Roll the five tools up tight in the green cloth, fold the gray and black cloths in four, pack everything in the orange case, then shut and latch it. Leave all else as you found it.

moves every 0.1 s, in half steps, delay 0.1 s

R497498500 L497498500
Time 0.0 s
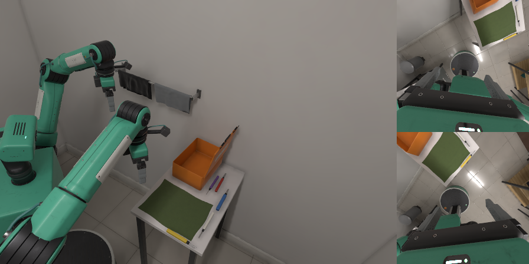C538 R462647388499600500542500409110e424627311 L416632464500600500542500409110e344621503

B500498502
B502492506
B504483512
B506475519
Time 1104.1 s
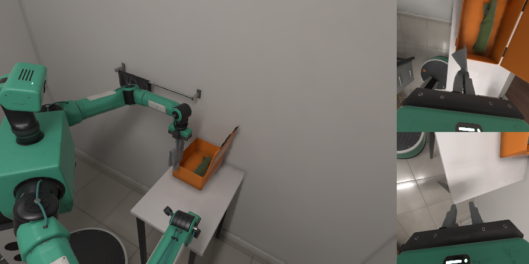C538 R515726378520591537542458580031e463669274 L493699482500600500588500452003e419660535

L531502560501502499500
L531502557
L519516538
L506532520
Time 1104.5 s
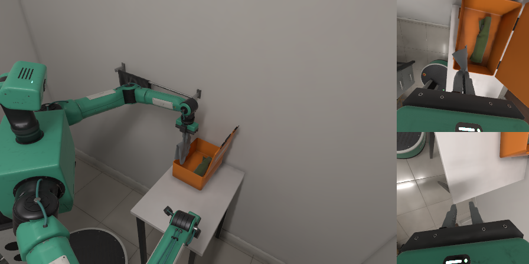C538 R515726378520591537542458580031e463669274 L500700495500600500587500451003e418659535

L500542511
L499542510
L500542511
L502538510
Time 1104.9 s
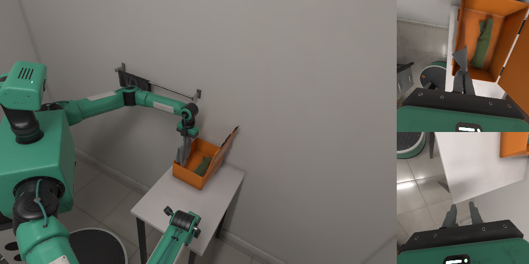C538 R515726378520591537542458580031e463669274 L501709497500600500587500451003e417663536

L500522506
L497506503
hold
hold
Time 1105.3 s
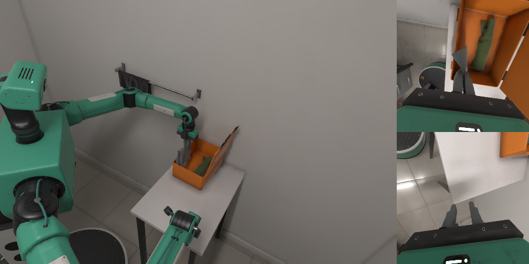C538 R515726378520591537542458580031e463669274 L502714498500600500587500451003e417666536

hold
hold
hold
hold
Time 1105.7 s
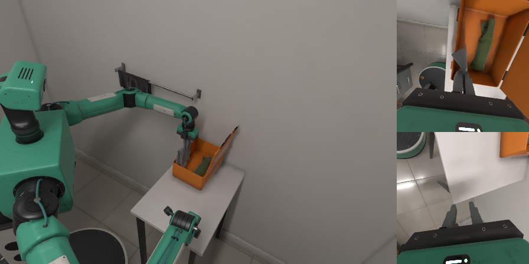C538 R515726378520591537542458580031e463669274 L502714498500600500587500451003e417666536

hold
hold
L493518502
L492540503
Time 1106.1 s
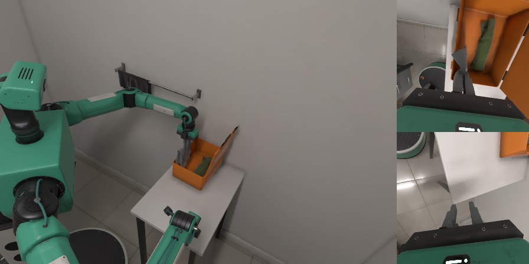C538 R515726378520591537542458580031e463669274 L502714498500600500587500451003e417666536

L490548504497502500500
L489546506
L489546506
L492544503
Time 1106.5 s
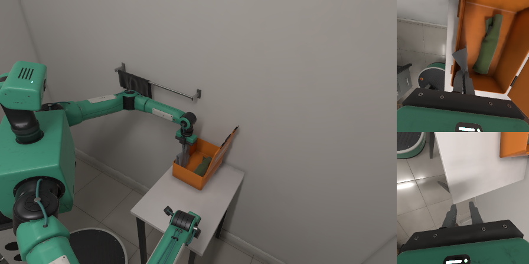C538 R515726378520591537542458580031e463669274 L500725499500600499587500450003e415671537

L499538499501500501500
L506530497503500503500
L510526496503500503500
L510526493503500503500
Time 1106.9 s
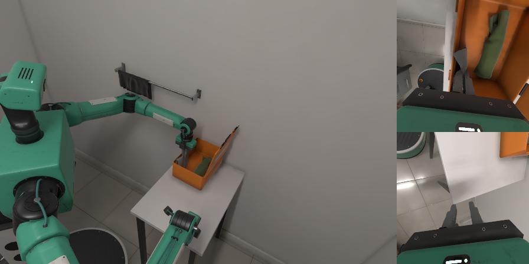C538 R515726378520591537542458580031e463669274 L501733499498600500587502450003e416674536

L518524487502500504500
L527522484503500506500
L532522484504500504500
L532522484504500504500
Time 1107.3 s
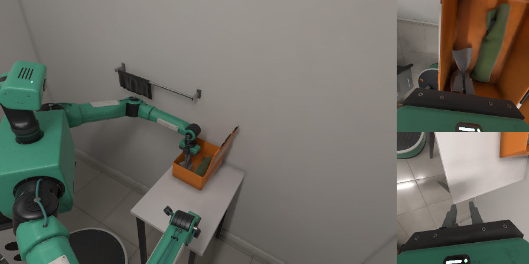C538 R515726378520591537542458580031e463669274 L506739496494600502587506451003e422677530

L529520484504500504500
L525518485503500503500
L524516487503500503500
L524516487503500503500
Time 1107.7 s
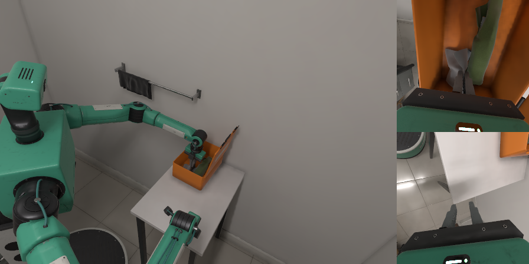C538 R515726378520591537542458580031e463669274 L513744492491599505586510451003e429678520

L520514488
L514510491
L511508494
L510508493
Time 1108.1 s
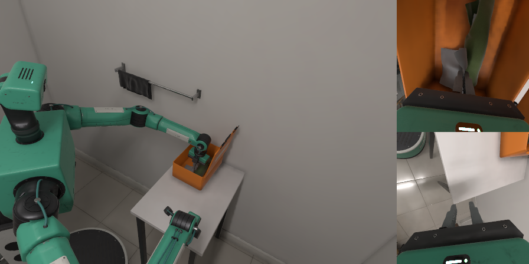C538 R515726378520591537542458580031e463669274 L517747490489599506586512451003e434679512

L506504494
hold
L497498500
hold
hold
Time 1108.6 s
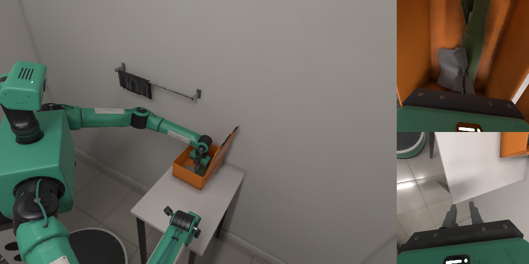C538 R515726378520591537542458580031e463669274 L519748489490599506586512451003e435680509

hold
hold
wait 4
L499500501499500499510
L499500501499500499509
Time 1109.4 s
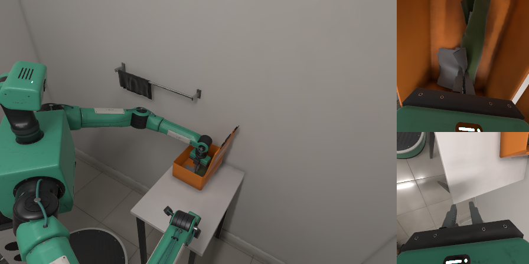C538 R515726378520591537542458580031e463669274 L519748489490599505586512451003e435680509

L497500500499500499500
L497500500497500497506
L499500501
L500500500498500496500
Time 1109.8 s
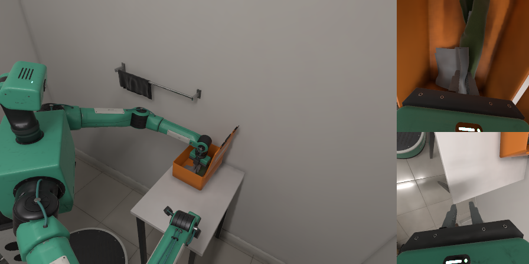C538 R515726378520591537542458580031e463669274 L519749489491600504586510451018e435680510

L503498497496500490500
L507494496493500485500
L510492496490500482500
L508492494488500483500
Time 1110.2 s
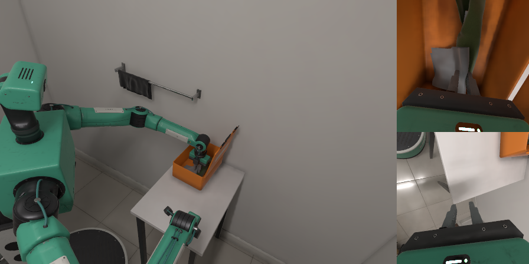C538 R515726378520591537542458580031e463669274 L521748488499600500587501450018e433681513

L504482496493500490500
L501472499498500496500
L500466500
L496464502500500500504
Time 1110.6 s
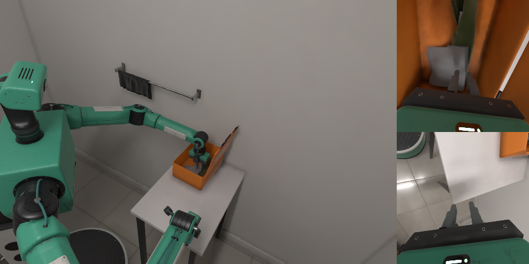C538 R515726378520591537542458580031e463669274 L522744487506600496587493451018e431680517

L487454505500500503500
L479444508502500504506
L475438512503500506500
L473440510503500506504
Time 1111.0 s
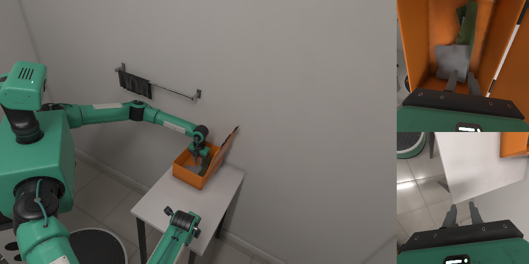C538 R515726378520591537542458580031e463669274 L520734488504600497587495451026e430676520

L475438509503500506500
L478442509503500506500
L486464506
L493488502
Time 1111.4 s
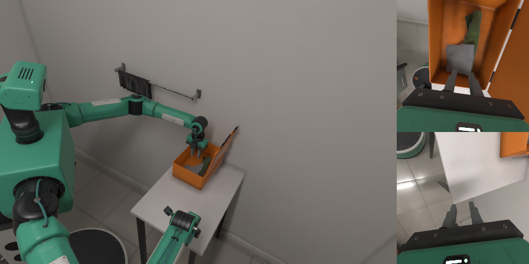C538 R515726378520591537542458580031e463669274 L515721490500600499587499451030e428669524

hold
hold
R488468530502508504500 L485478507504492498500
R479440560504518507503 L471456513507484496503
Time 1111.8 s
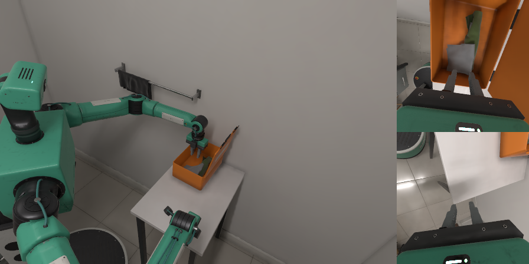C538 R514725379520591537544458580031e463669274 L515721490500600500587500451030e428668524

R475428573504520507500 L465446519507482496500e481482526
R476430571503520508500 L465448516507482496500
R476430568504520510500 L469448515508480494500
R477432567506520508500e545482557 L469448515508480494500
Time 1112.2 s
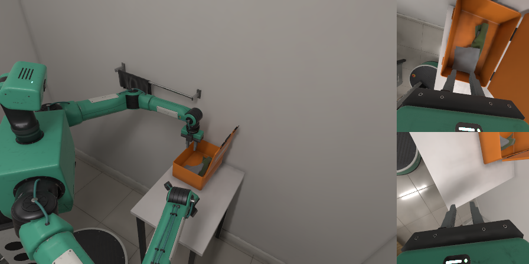C538 R510710394520591537558459570034e472668283 L508709493504600506593499464033e423664530

R477430567504520507500e547476567 L466448515507482496500
R476432568504520507503e545476571 L465448516506482494503
R477444570500522503500 L464452518501480490500
R482456568496522499500 L462454519497480486500
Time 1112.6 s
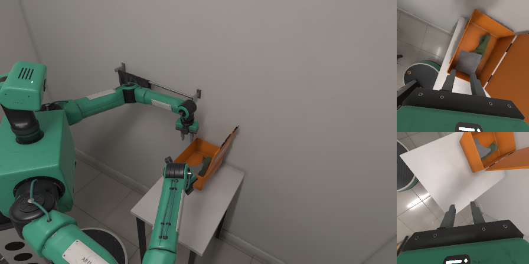C538 R505696409521591537570460559037e482663296 L501698497508599512597495478036e418658535

R483458567496520496500 L462456519495480485500
R484458565496520496500 L462456519494480483500
R483460564496520496500 L462456519494480483500
R482460565496522496500 L462456519494480483503
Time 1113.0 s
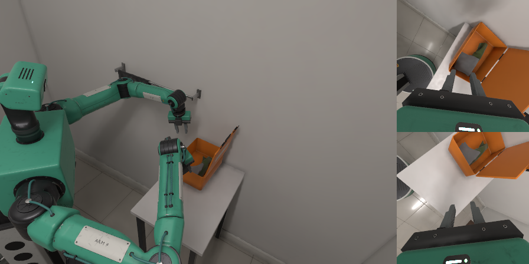C538 R502687424528591529578461548037e490657315 L493689501518598510598482494036e409656543

R483460564496522496500 L464456518494480483500
R483460564494520494503e512456595 L464454518494480483500
R483460564494520494500 L462456519494480483500
R483458564496520496500 L462456519494480483500
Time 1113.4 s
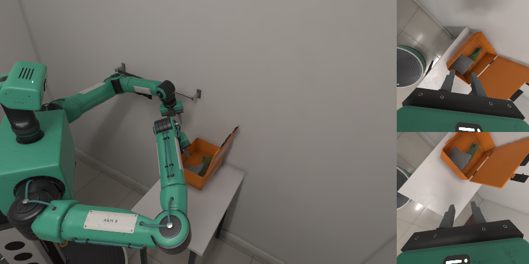C538 R499678439535591520584459537040e495648336 L485679505530595510595469510039e398654550

R483460564496522496500 L464456518495482482500
R486462558497520494500 L466458515495482485500
R489476534498512496500 L478474509497488492500
hold
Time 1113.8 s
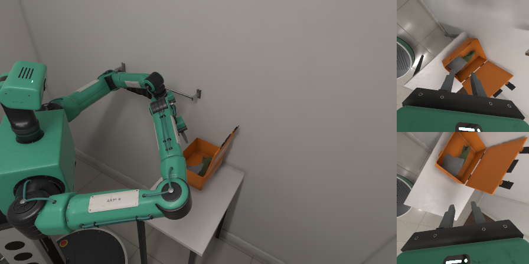C538 R496670452541591511587458525040e494640356 L478670510540591511588458524039e388653555

R501500496
hold
hold
hold
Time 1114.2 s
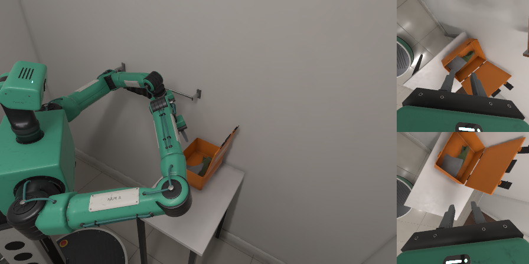C538 R496670452541590511587457524040e493639358 L478670509540591511587458525039e387652556

R497496497
L497496497
hold
R498498496 L498498496
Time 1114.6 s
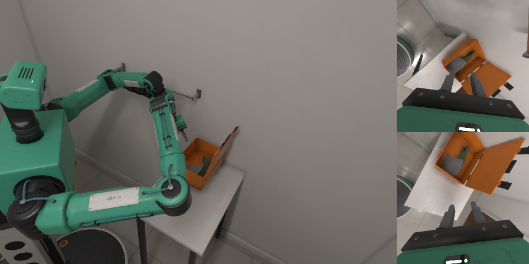C538 R496670453541590511587457525040e493639358 L477670510540591511587458525039e386652556

hold
hold
B500500503
B500500510
B500500521
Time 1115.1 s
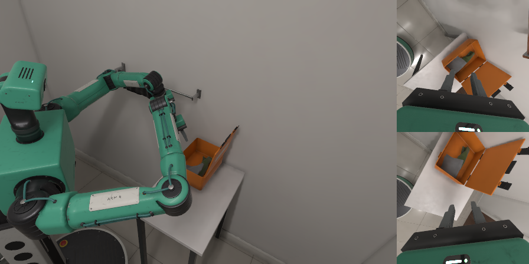C538 R496670453541590512587457525040e493639358 L477670510540591512587458525039e386652556

B500500532
B500500542
B500500551
B500500560
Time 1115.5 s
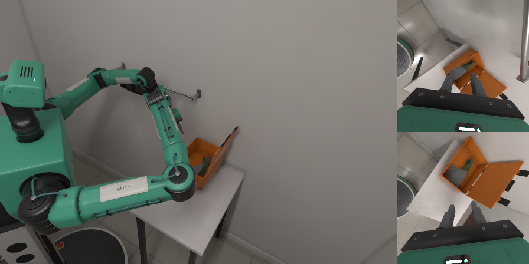C538 R489670468540590516584457534040e496639371 L464670523538591516584458535039e371652558

B500500567
B500500571
B500500575
B500500577
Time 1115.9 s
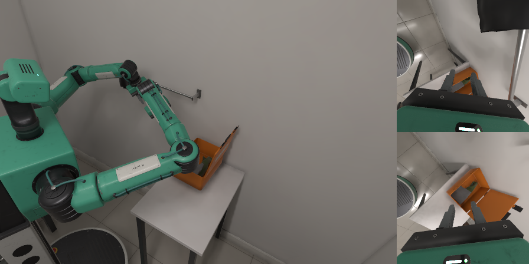C538 R471670494535590524575457551040e499639400 L436670543534591524575458551039e339652558

B500500577
B500500575
B500500572
B500500567
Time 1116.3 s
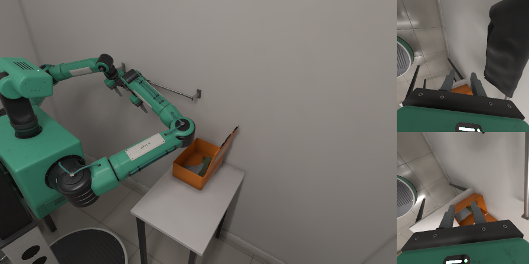C538 R446670519529590531561457567040e495639433 L400670557528591531561458567039e302652549

B500500560
B500500553
B500500544
B500500533
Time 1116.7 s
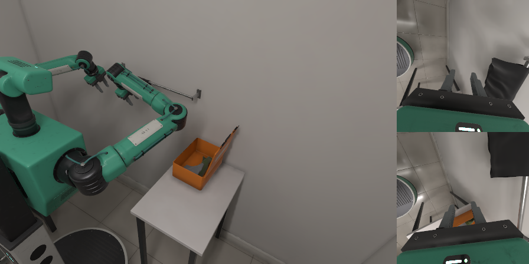C538 R423670533523590536548457577040e486639459 L371670562522591535548458577039e275652537

B500500523
B500500512
hold
hold
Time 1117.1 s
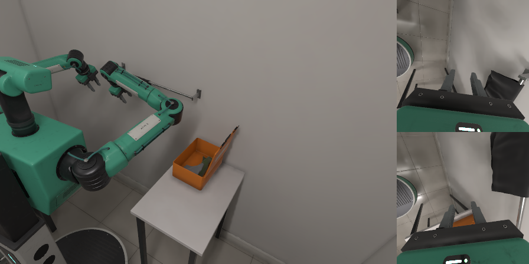C538 R415670536521590537543457579040e481639468 L361670563520591537543458580039e265652530

hold
hold
R501494499 L501494499
R506478511 L513476510
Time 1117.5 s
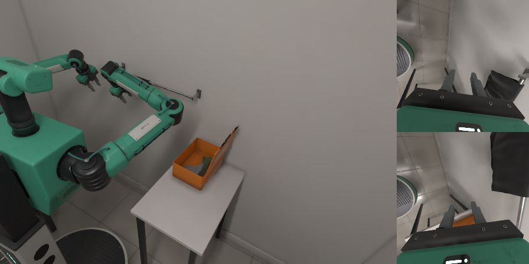C538 R415670536521590537543457579040e481639468 L362670563520591537544458580039e265652530

R513460524500500500497 L525456521
R516452529 L529448525
R515450528 L529448525
R513450529 L527446523
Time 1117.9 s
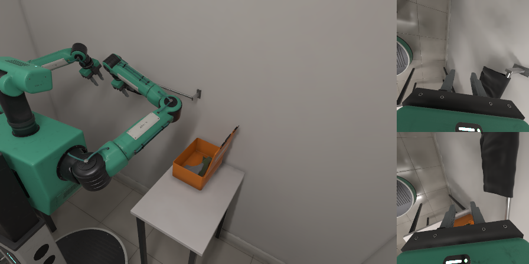C538 R418662542521591537543458580037e479636469 L366661568520591536544459580039e271649532

R513448529 L527446523503500500497
R513450529 L526448525
R515454531501500501500 L527450526
R518464536 L532460533
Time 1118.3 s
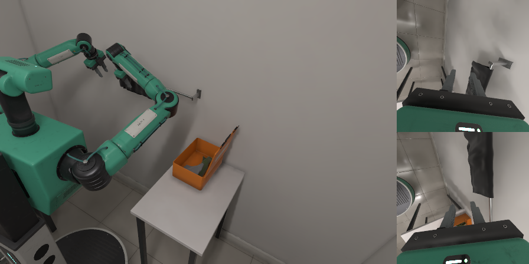C538 R421651549521591537543458580037e475631470 L372650574520591537544458580036e280643534

R522478541500500500497 L533474540
R525484543 L533480543
R524484545e478490509 L533480543
R524482542 L535480542
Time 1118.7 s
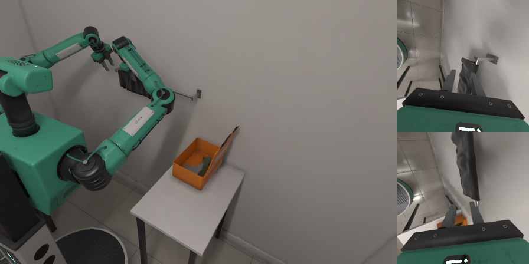C538 R426646559520591536544459580034e471628472 L379644584520591536544458580036e290638535

R521482539 L533482537
R512490522 L520488522
R504496504
hold
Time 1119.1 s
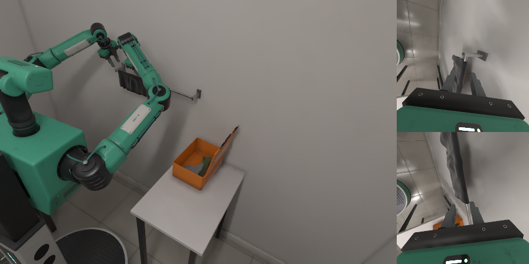C538 R429644567520591536544458580034e466626474 L385642591520591536544459580036e300635536

hold
hold
hold
R504500498
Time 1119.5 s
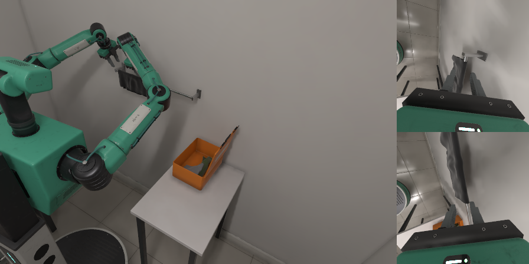C538 R429644566520591537543458580034e466626474 L385642591520591537544458580036e299635536

L503498497
hold
hold
hold
R504508504 L504508501501498499497
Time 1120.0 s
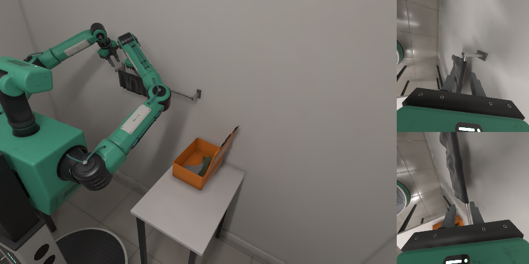C538 R429644567520591537543458580034e466626474 L385642591520591537544458580036e300635536

R510520510 L507518507
R513526512 L507524510500500500500
R513524512500498500497 L507524507
R512522511 L507524507
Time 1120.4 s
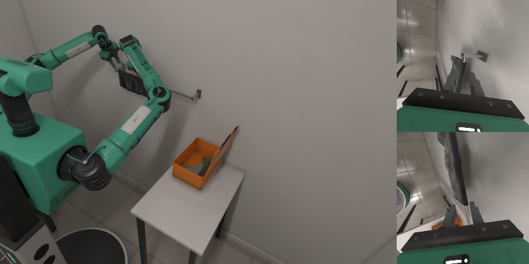C538 R431648569520591537544458580034e467629474 L386645593520591537543457580033e300637536

R510522510503500500500 L507522507
R510522510 L507520507
R510520510 L507520507
R509512505 L506512503
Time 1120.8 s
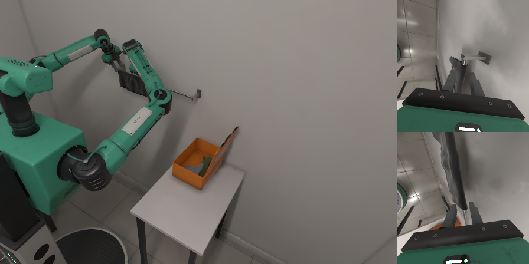C538 R433653572520590538543457580031e468632475 L387651595520591537543458580033e301639537

hold
R500498497500500500500
R498496496
hold
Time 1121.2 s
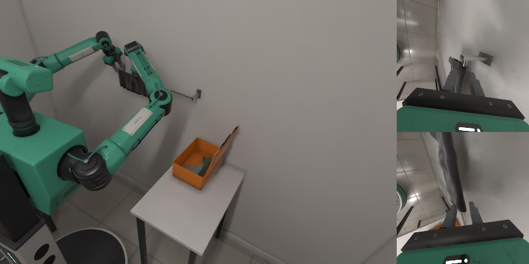C538 R434655573520590538543457580031e468633475 L388653596520591537543458580033e301640537

hold
hold
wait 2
R501504499 L501506501
R504510501 L503514508
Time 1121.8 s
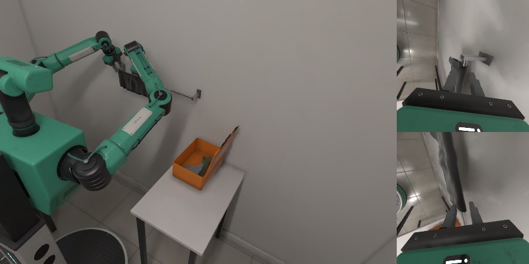C538 R434655573520590537543457580031e467633475 L388653596520591537543458580033e301640537

R506514506 L504518510
R507512507 L504516510
R504508504 L504510507
R503504500 L503506503
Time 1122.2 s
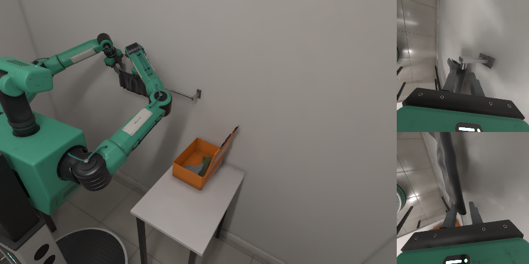C538 R435658575520591537543458580031e467635476 L389656598520591537543458580033e302642537

R501502499 L503502500
R503502500 L503502500
hold
hold
